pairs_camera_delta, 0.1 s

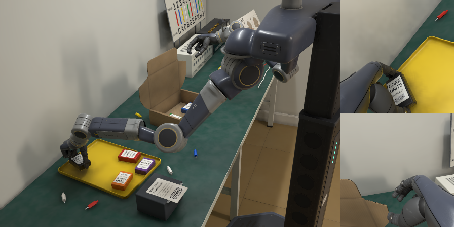R 115 -297 1757, -59 80 -3, -68 -48 56, 32, tips 15 23 125, 24 70 126, 6 70 125, -10 40 66, -22 39 59. L -345 181 1367, 5 87 50, 71 32 -63, 75, tips 16 -5 125, 24 -97 127, 6 -92 125, -9 -40 61, -21 -39 55. Base. Camera 858, -5 -87 -50

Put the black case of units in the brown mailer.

R: position x=+0 y=+0 z=+0 grip=+1 thumb thumb_x=+0 thumb_y=+0 thumb_z=+0 index index_x=+0 index_y=+0 index_z=+0 middle middle_x=+0 middle_y=+0 middle_z=+0 ring ring_x=+0 ring_y=+0 ring_z=+0 little little_x=+0 little_y=+0 little_z=-1 | L: position x=+18 y=-36 z=-6 rotation rx=+0.0 ry=-0.3 rz=-0.4 grip=-15 thumb thumb_x=+0 thumb_y=-20 thumb_z=-1 index index_x=+0 index_y=+6 index_z=+2 middle middle_x=+0 middle_y=+14 middle_z=-1 ring ring_x=+0 ring_y=+0 ring_z=-2 little little_x=+0 little_y=+0 little_z=-2 | base forward=+0 left=+0 turn_left=+0.0
